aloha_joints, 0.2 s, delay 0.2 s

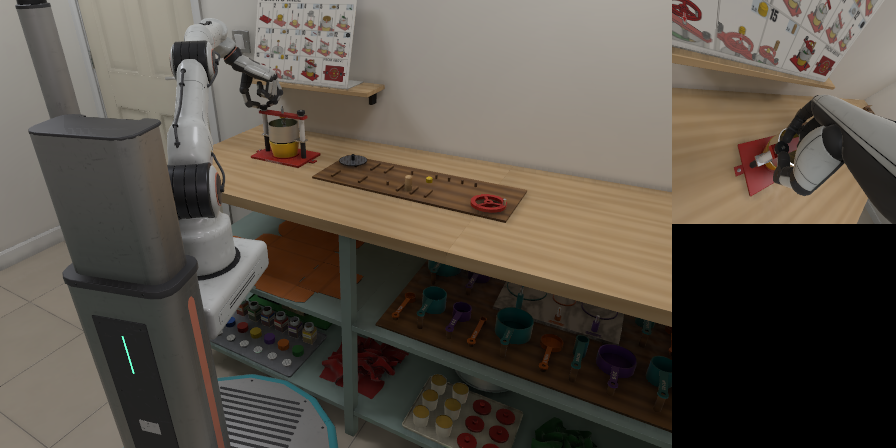R joints -21 46 48 -69 100 56, 791 142 1027, 0 -2 -100, 48 -88 2, 8, tips 21 46 154, 26 86 156, 9 64 89, -14 60 80, -31 60 72. Torso joints 467. Base. Camera -795 -582 1495, 84 25 -48, 27 -96 -3
[-0.375, 0.803, 0.833, -1.204, 1.739, 0.975, 0.06, 0.021, 0.046, 0.154, 0.026, 0.086, 0.156, 0.009, 0.064, 0.089, -0.014, 0.060, 0.080, -0.031, 0.060, 0.072, 0.467, 0.000, 0.000, 0.000]

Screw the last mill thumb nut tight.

[-0.382, 0.879, 0.708, -1.273, 1.882, 0.960, 0.00, 0.030, 0.063, 0.146, 0.028, 0.072, 0.148, 0.009, 0.063, 0.090, -0.014, 0.060, 0.080, -0.030, 0.059, 0.072, 0.467, 0.000, 0.000, 0.000]
